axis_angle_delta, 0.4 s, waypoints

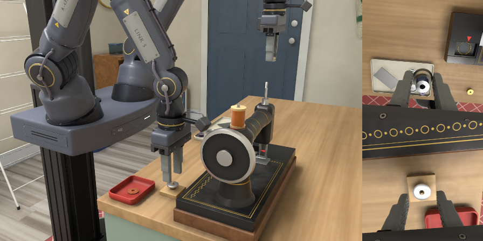R 442 -182 58, 0 0 -100, 0 -100 0, 40. L 562 211 301, 0 0 -100, 0 -100 0, 29. Base. Camera 814 -787 434, -47 82 -32, 87 49 -1

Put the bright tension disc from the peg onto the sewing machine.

right position: 0.0 0.2 -2.5; rotation: 0.16 -0.97 0.16 0.2
left position: 0.0 0.0 0.0; gripper: 1.9
base: 0.0 0.0 0.0
